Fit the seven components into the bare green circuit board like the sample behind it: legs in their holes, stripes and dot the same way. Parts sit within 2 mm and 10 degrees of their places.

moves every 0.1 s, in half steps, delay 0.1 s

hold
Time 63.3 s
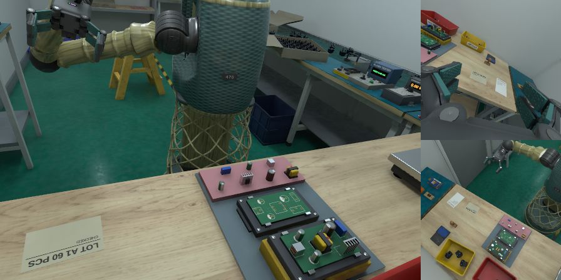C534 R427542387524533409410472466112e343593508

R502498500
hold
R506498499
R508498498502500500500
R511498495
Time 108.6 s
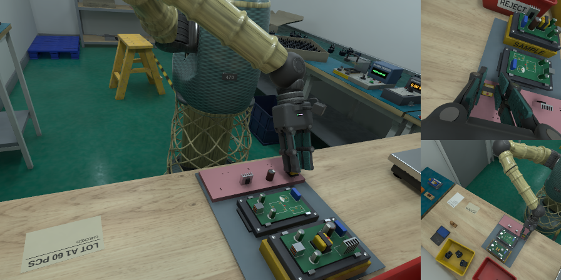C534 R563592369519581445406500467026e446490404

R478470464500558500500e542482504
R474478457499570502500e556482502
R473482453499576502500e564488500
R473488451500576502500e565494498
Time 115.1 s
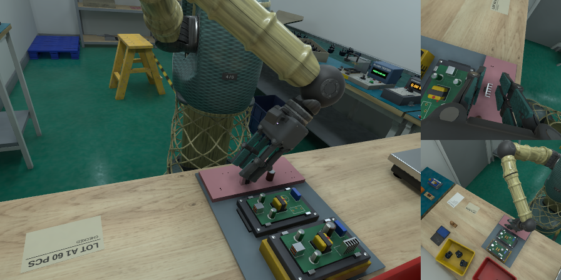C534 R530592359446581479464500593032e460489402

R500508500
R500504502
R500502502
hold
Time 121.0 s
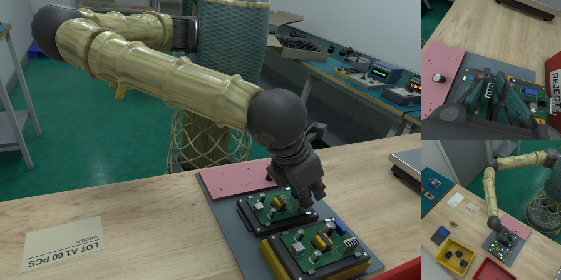C534 R559590340555581520535499406014e426538392

R502504500
R500506500
R500506500
hold
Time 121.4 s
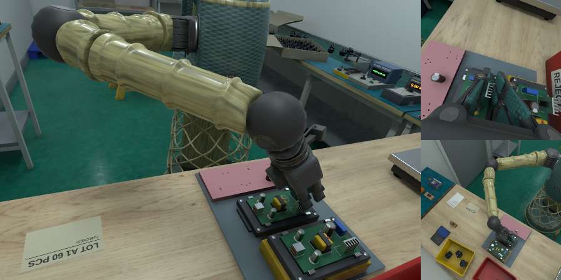C534 R559592340555581520535499406014e426538391

hold
R500502500500498500510
R500502500500498500506
hold
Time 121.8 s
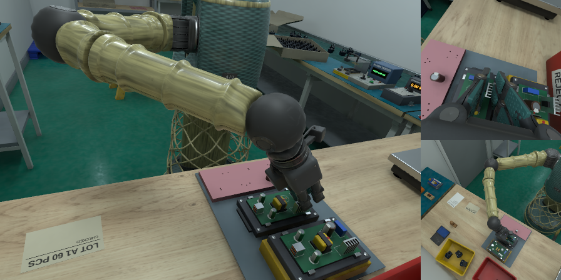C534 R559592340554581521536499407024e426539391

hold
hold
hold
R502488501
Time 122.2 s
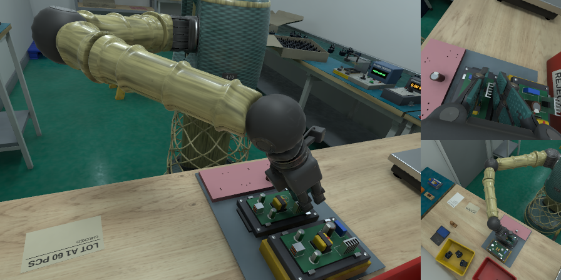C534 R559592340554581521536499407020e426539391

R499472504
R491458523500494500500
R483454546500488500514
R471470573500480500500
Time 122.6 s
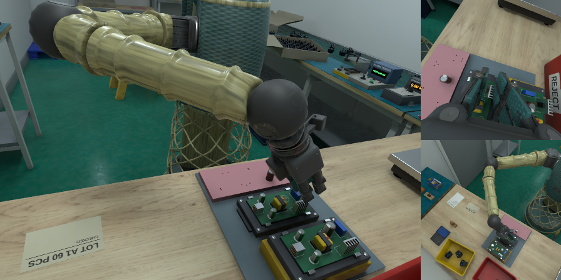C534 R557584347553581524542499409023e423535393

R464490592500474500500
R465508588500474500500
R473518573500478500500
R484526550502484501500
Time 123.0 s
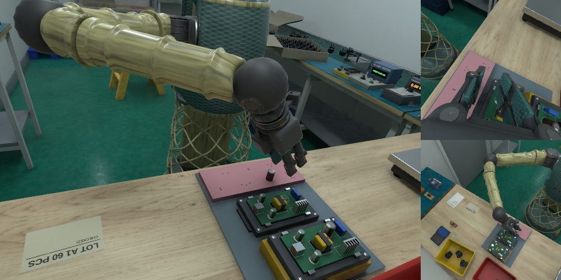C534 R551585363549582531555498417034e414536397

R490526527502490501500
R495524512
R499518504
R500512502
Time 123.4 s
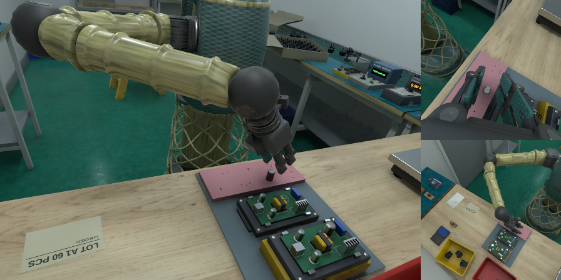C534 R549590367547581534559499419034e412539397

R502508500
hold
hold
R500500500
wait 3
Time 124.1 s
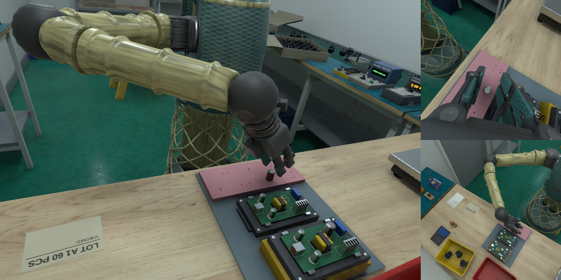C534 R549591367547581534559500419034e413539397

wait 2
R500504500
R500510500
R500514500
R500516502
R500514502
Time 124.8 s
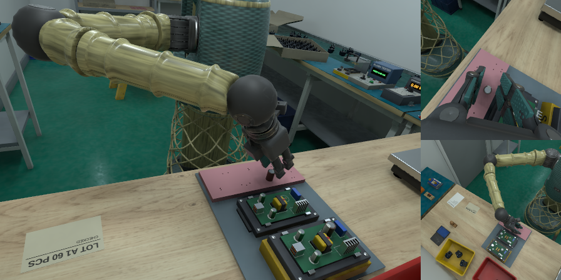C534 R549594367547582534559500419034e412540396

R500510500500500500493
R500506500
hold
R502500501500500500473
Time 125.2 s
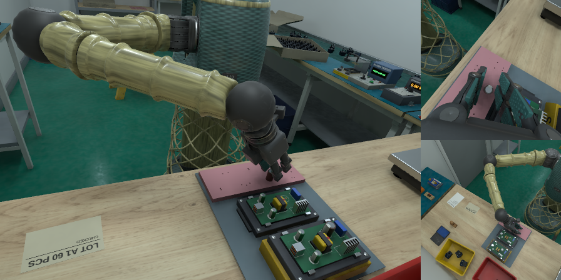C534 R549595367547581534559500419027e412541396

hold
hold
R500500500
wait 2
R500490500500504500500
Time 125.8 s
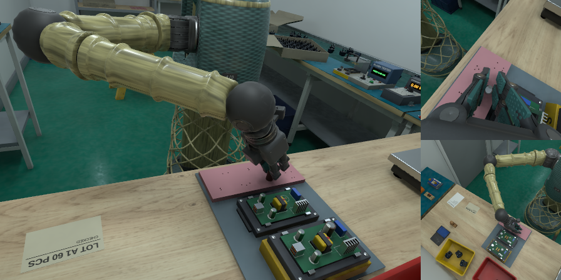C534 R549595367547581534559500419017e413541396

R500478498500510500500
R499472496500530500500
R498476492500552500500
R495480489498568499500
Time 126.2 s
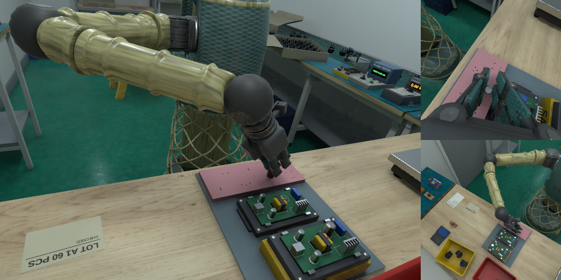C534 R549591365553582523540500408017e408536400

R495482487500574498500
R497486488500572498500
R499490490500566500500
R502490491500562500500
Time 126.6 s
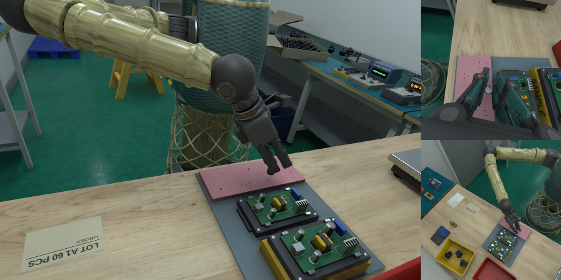C534 R548588363559581496494499400017e402522406

R502490491500560500500
R502492491500558500500
R499494490500556502500e535436509
R501496489500560502500e536462497
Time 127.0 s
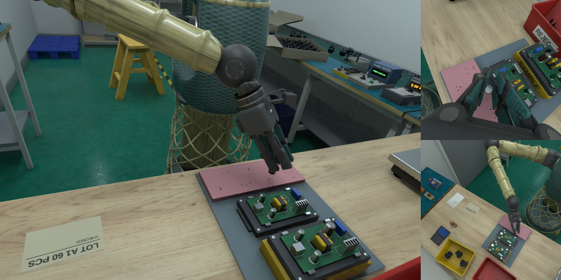C534 R548586361552580471453499412017e408506410

R501496487500564500500e543472491
R503494487500566500500e557468487
R505492486500574500500e575462485
R506494484500582502500e594460480
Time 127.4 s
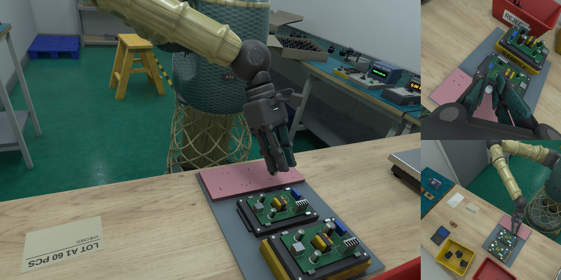C534 R548585358530580449414500449017e419499407

R507496480500586502500
R507496480500586502500
R505498480500588502500
R505498478500588502500
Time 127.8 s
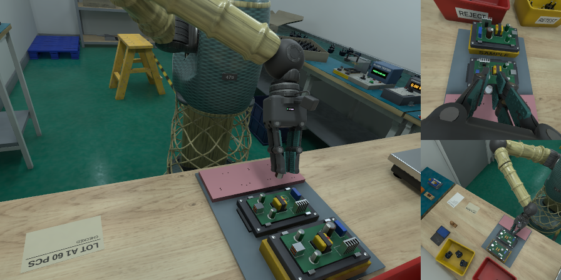C534 R549584353494581441401501510017e442492403

R506500476500588502500
R507504478500586502500
R505506480502576500500
R504508484502562500500e564524484
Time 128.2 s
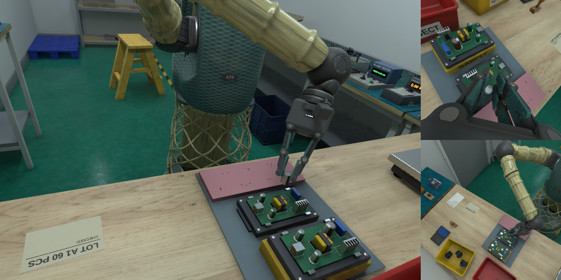C534 R551584348462581455425501566017e464493400

R501512489500542502500e544524485
R502514493500526502500
R501516498500512500500
R500514498
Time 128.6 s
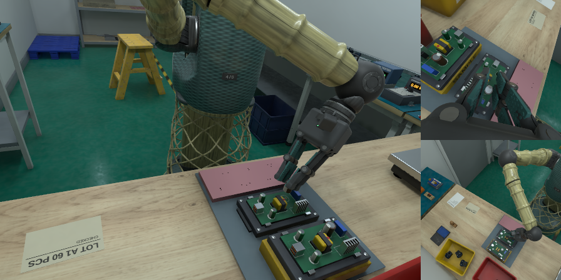C534 R551587346453581465441500581017e471497398

R498510500
R500506502
hold
R500502500
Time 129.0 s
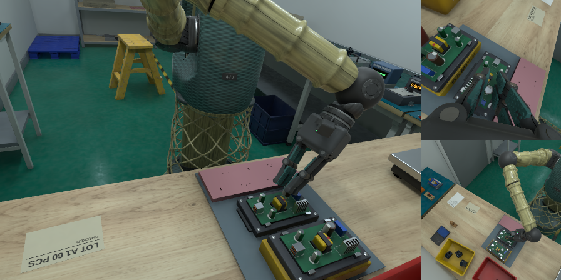C534 R551589346453581465441500581017e471498397

hold
hold
hold
hold
hold
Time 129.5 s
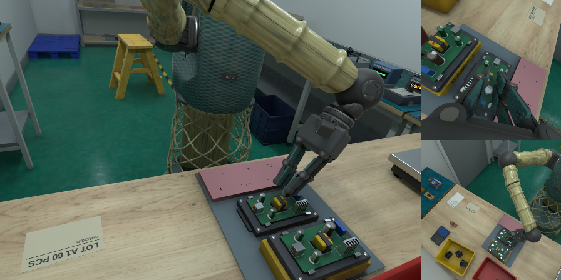C534 R551589346453581465441500581017e471498397

R500504502
R500510502
R502512501
R502508500
R500504500
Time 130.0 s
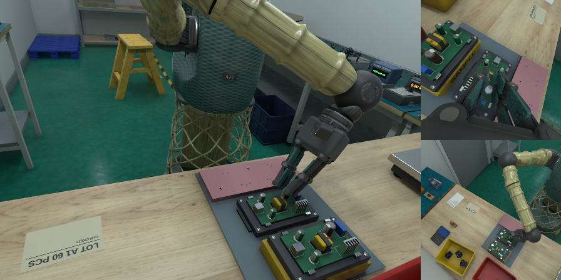C534 R551591346453581465441500581017e471499397

R500504500
R500508502
R500508502
R500504500
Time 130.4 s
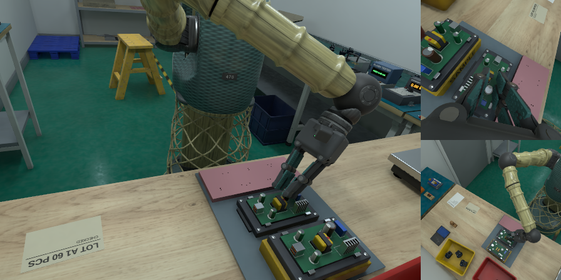C534 R551592346453581465441500581017e471499396

hold
hold
R500502500500502500510
R500502500500502500506
R500502500500500500500
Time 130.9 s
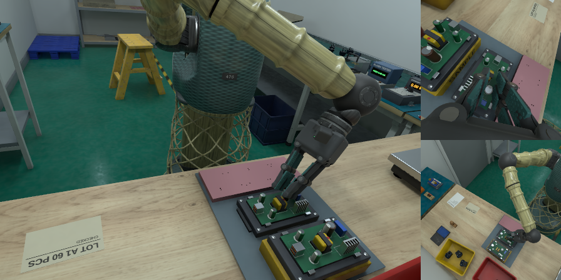C534 R551593346452581466442500581023e472499396

hold
hold
hold
hold
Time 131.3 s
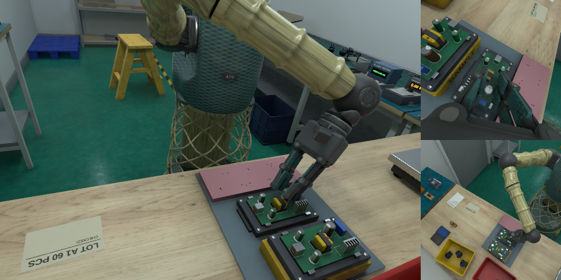C534 R551593346453581466441500581023e472499396

R502486501
R503466503500500500523
R508436506
R515414509500500500540
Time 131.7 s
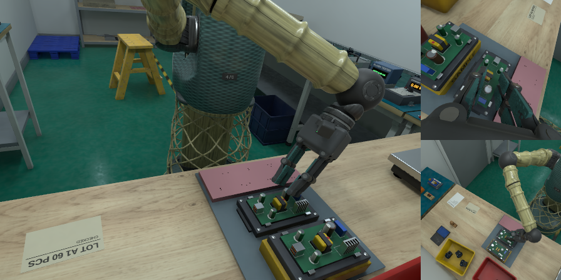C534 R552583347453581466441500581050e471496398

R519404512500500500540
R520412513500500500540
R517440510500500500529
R512470507
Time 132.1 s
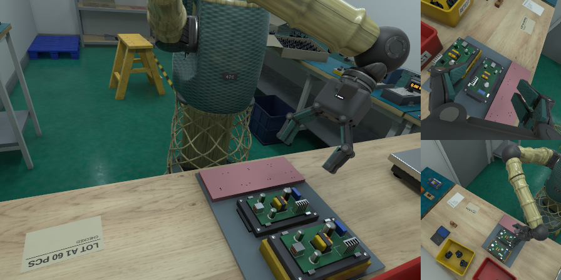C534 R556567350453581466441500581112e472487403

R507498504
R502512501
R500514500
R500508500
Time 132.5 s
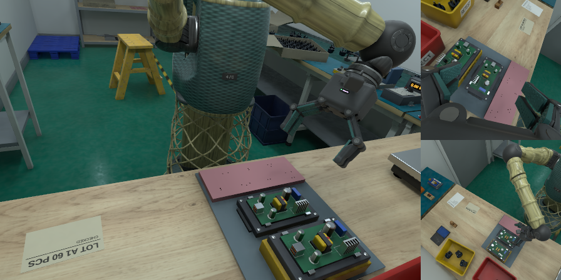C534 R556569350453581466441500581112e473488403

hold
hold
hold
hold
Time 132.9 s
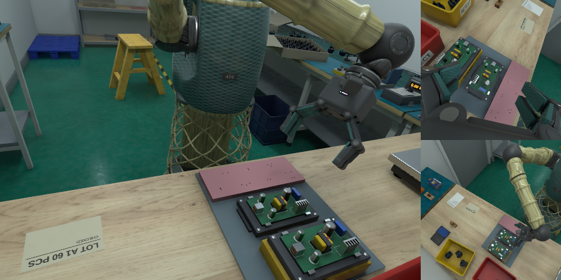C534 R556569350453581466441500581112e473488403

hold
R500500500
hold
hold
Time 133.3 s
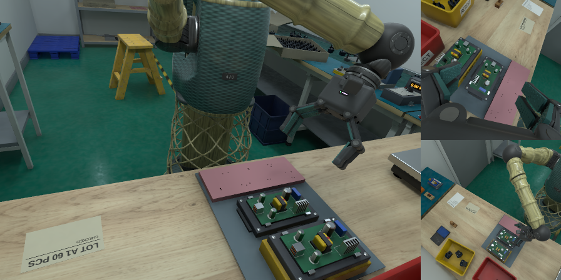C534 R556569350453581466441500581112e473488403

done
